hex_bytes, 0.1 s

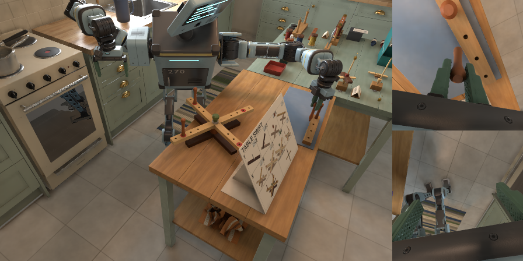R -356 595 1038, 0 100 0, -100 0 -6, 110. L 608 741 1028, 1 100 0, 31 0 -95, 20. Base. Camera 1661, 2 67 75, 100 -3 0

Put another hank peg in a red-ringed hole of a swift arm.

8008008008008008000006F77727BE7FA803872D50800800800
